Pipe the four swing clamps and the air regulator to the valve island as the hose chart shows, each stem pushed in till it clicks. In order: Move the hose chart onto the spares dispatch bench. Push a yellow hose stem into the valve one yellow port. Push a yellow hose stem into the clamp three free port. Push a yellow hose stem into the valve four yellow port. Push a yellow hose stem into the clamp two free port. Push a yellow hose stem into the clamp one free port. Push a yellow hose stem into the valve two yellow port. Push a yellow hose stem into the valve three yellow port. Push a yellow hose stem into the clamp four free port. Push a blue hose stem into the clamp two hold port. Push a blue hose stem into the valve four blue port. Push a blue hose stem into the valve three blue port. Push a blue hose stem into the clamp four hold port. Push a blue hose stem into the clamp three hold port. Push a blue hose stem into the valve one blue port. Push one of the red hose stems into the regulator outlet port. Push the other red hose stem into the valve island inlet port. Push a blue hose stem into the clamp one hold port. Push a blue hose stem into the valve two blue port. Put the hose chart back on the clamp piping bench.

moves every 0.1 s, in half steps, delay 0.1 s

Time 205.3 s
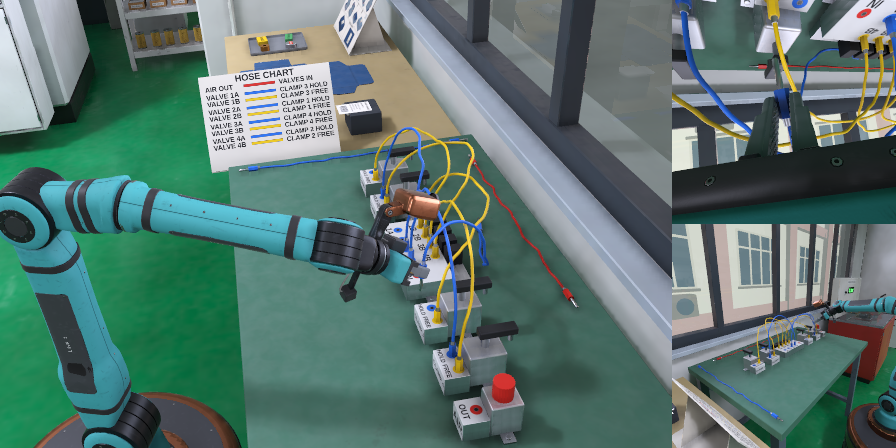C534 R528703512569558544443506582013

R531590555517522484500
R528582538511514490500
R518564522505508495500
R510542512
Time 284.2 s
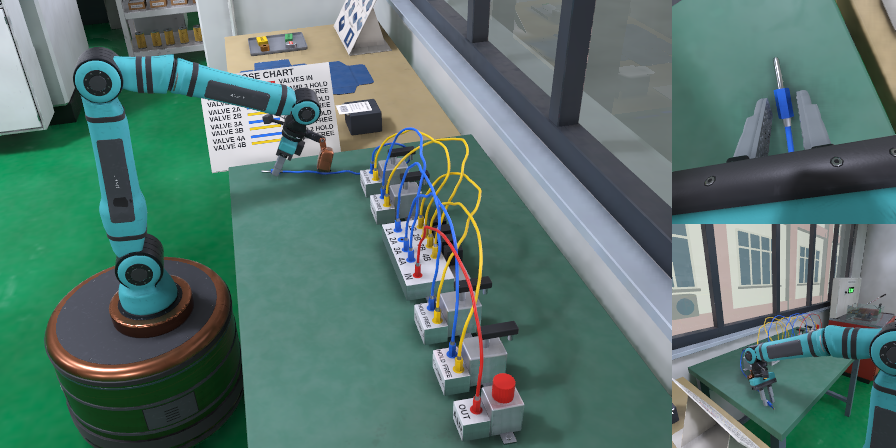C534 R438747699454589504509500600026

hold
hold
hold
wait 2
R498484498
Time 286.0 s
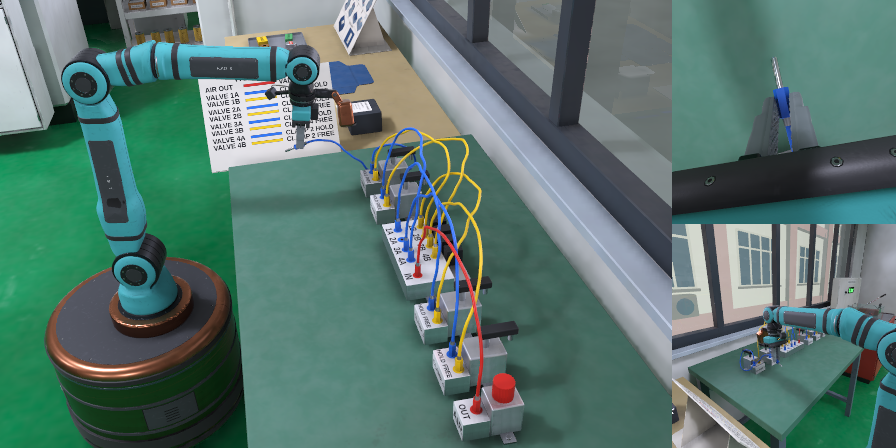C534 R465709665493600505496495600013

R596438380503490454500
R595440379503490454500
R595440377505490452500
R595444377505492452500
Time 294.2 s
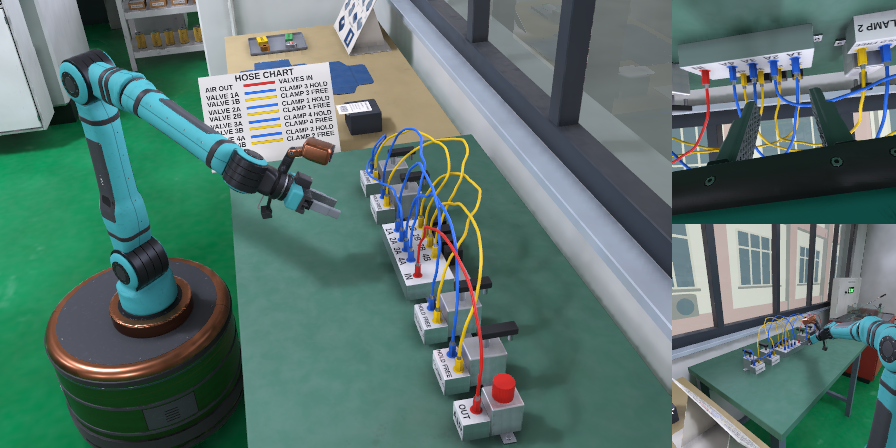C534 R483713590583555507484511598050

R423460514483502508500
R447474510488500505500
R472486505
R488492503496500502500
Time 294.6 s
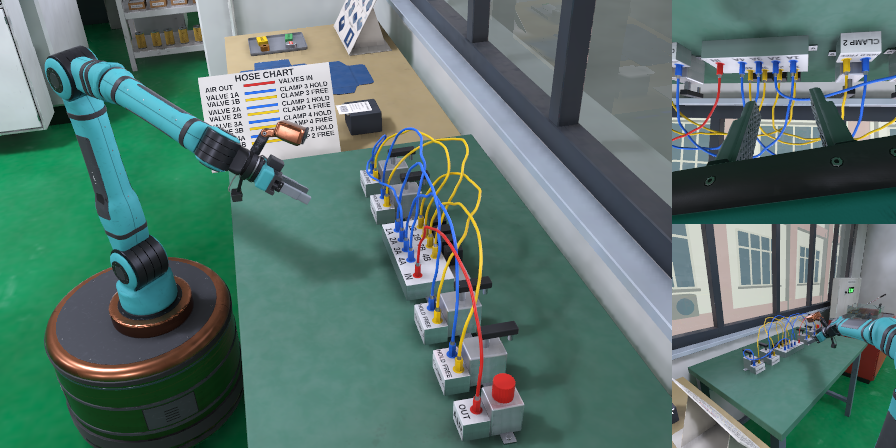C534 R469705593581559500484521597050

hold
R498496502
hold
hold
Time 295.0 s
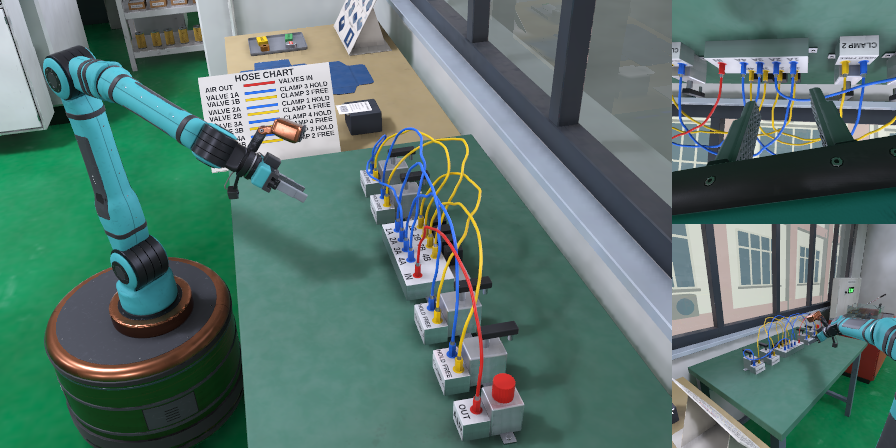C534 R467705593580560499484522596050

R497496508
R494494521502500502500
R489488547505498506500
R483482578507498509500
R478476608509498511500
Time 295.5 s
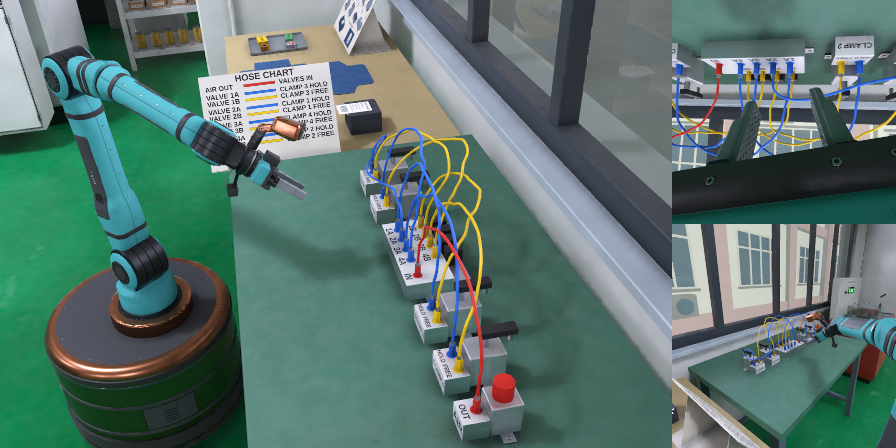C534 R467704596579561500484521596050

R473470635511498515500
R469468649511496517500
R467466654511496517500
R465464658509496518500
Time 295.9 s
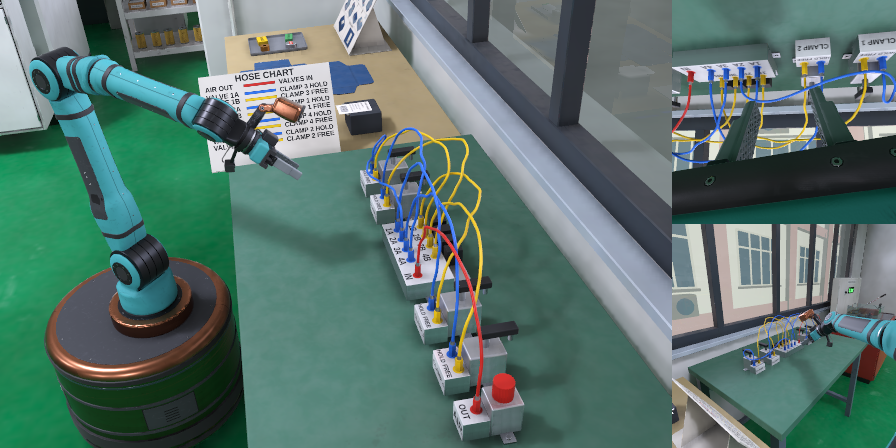C534 R462699620573568505481513597050

R465464659509496518500
R465464659508494518500
R465466658506494518500
R467466658504494518500
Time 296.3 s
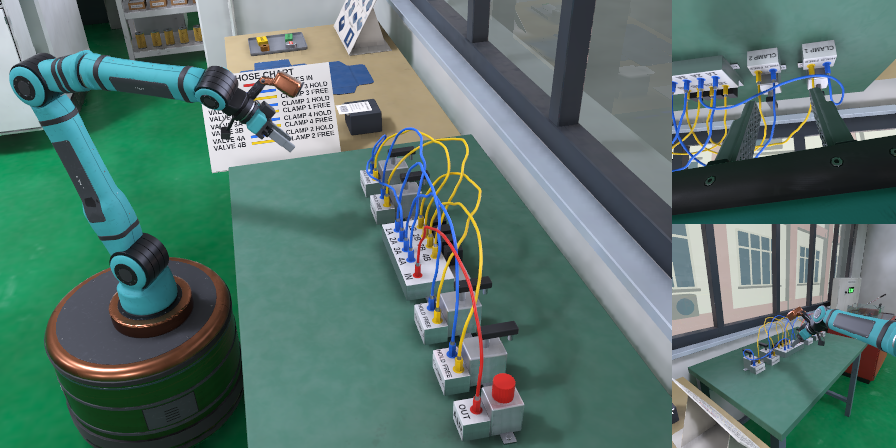C534 R457694643567574509478508597050

R466466659502494516500
R466466657501494514500
R466466650499494512500
R468466646497496512500
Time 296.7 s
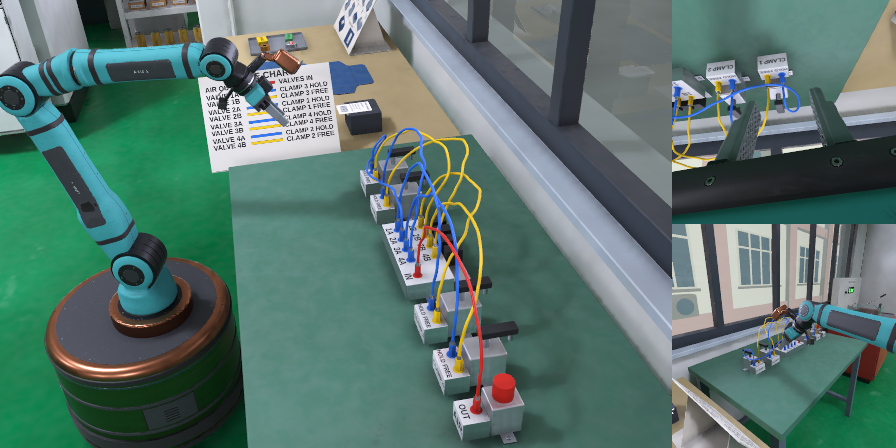C534 R452689669559580512475504597050

R469466642497496510500
R470466640495496510500
R469468636493498507500
R470468634491498505500
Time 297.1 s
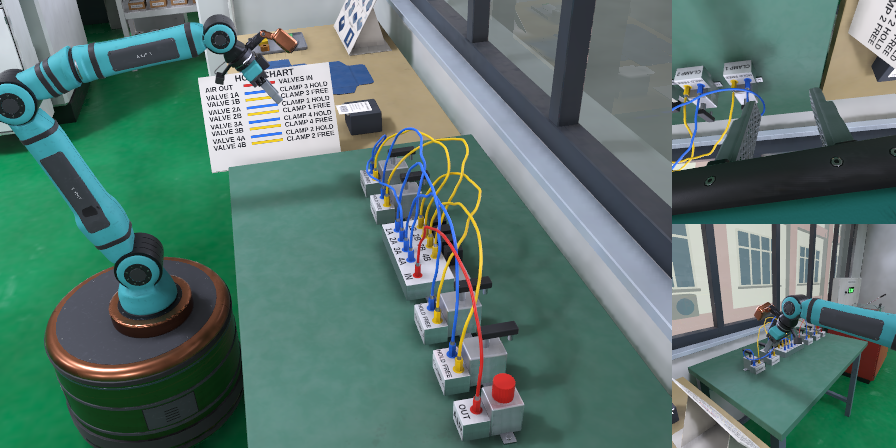C534 R446683696553584510473506596050

R471470634489500505500
R471470634488500503500
R471472636486502502500
R470476638484502500500
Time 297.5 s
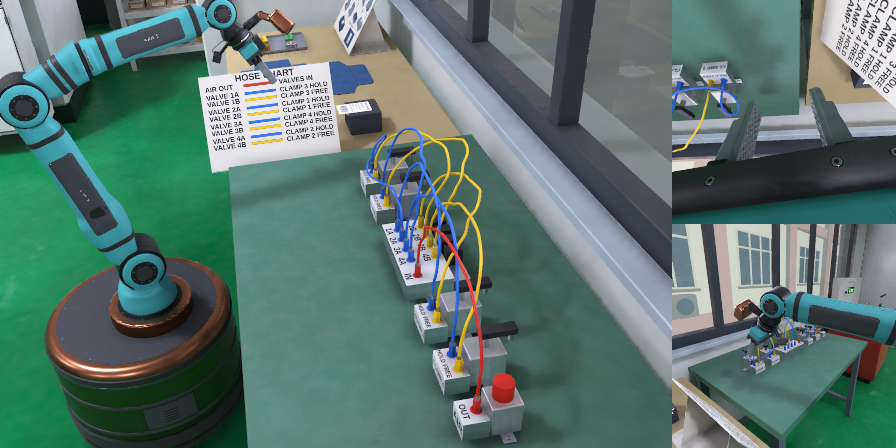C534 R442679715551586505473511596050

R471480640484502500500
R468488645480504498500
R465494649476506496500
R463506653473508493500
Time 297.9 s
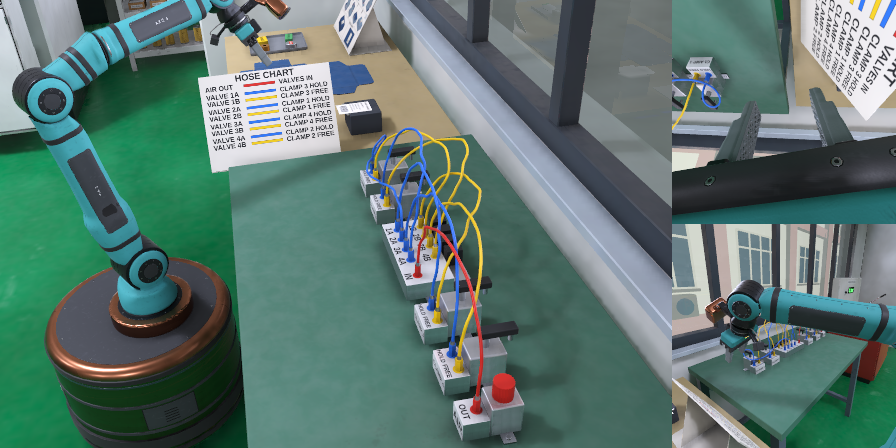C534 R437675741552585493475522594050

R463518651471510492500
R465538640470510492500
R467552623470510491500
R474562588476508494500
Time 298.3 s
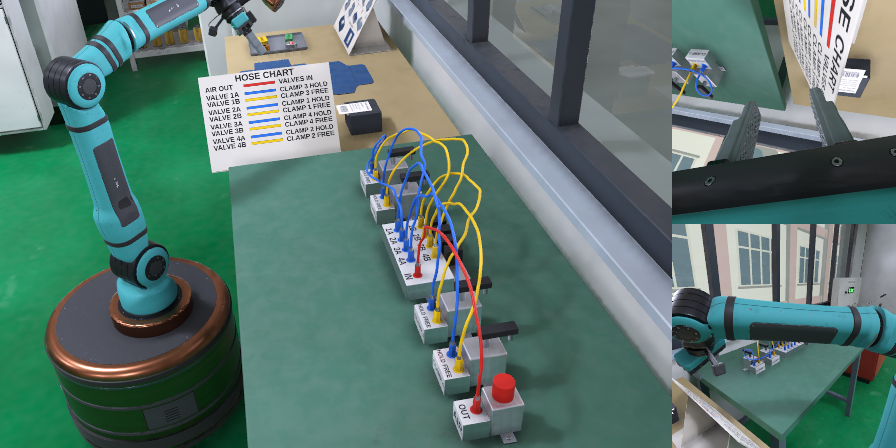C534 R432678763554581478481537591050

R480564554482506494500
R489554522488502496500
R494540504
R496524498498500500500
